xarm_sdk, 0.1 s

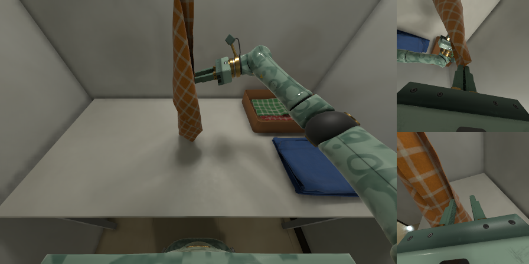R 634 3 315, 7 96 -29, 100 -7 -1, 33. L 575 35 569, 46 -38 -80, 87 38 32, 3. Base. Head 0 49. Camera 152 0 553, 66 0 -75, 0 -100 0
right.set_servo_cartesian([634.2, 2.6, 314.9, -178.9, -73.3, 84.9])
right.set_gripper_position(254)
left.set_servo_cartesian([575.0, 34.9, 568.8, 158.6, 30.3, 102.4])
left.set_gripper_position(20)
base.move(0.0, 0.0, 0.0)
head.move(-0.1, 48.7)

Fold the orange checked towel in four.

right.set_servo_cartesian([638.9, 5.6, 314.2, -178.9, -73.3, 84.9])
left.set_servo_cartesian([574.9, 34.9, 568.9, 158.6, 30.3, 102.4])
left.set_gripper_position(44)
base.move(0.1, 0.1, 0.0)
